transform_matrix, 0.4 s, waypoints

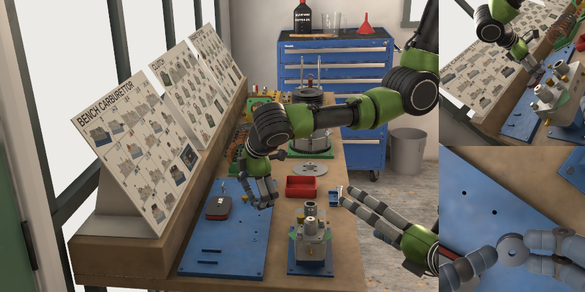R 557 -145 47, 0 0 -100, -49 87 0, 21, tips 0 -20 129, 12 18 131, -12 18 131. L 380 136 163, 56 -83 6, -51 -40 -76, 126, tips 0 75 145, 12 -74 147, -12 -74 147. Base. Camera 622 869 608, 1 -93 -37, -100 1 -6
right matrix: -0.871 -0.491 0.003 0.557 -0.491 0.871 -0.004 -0.145 -0.001 -0.005 -1.000 0.047; gripper: 0.021; thumb: 0.000 -0.020 0.129; index: 0.012 0.018 0.131; middle: -0.012 0.018 0.131
left matrix: -0.657 -0.508 0.557 0.380 -0.396 -0.397 -0.828 0.136 0.642 -0.765 0.060 0.163; gripper: 0.126; thumb: 0.000 0.075 0.145; index: 0.012 -0.074 0.147; middle: -0.012 -0.074 0.147
base: 0.000 0.000 0.000

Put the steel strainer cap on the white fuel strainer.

right matrix: -0.754 -0.657 0.000 0.497 -0.657 0.754 0.004 -0.028 -0.003 0.003 -1.000 0.106; gripper: 0.006; thumb: 0.000 -0.018 0.128; index: 0.012 0.015 0.129; middle: -0.012 0.015 0.129
left matrix: -0.656 -0.509 0.557 0.380 -0.395 -0.398 -0.828 0.136 0.643 -0.764 0.060 0.163
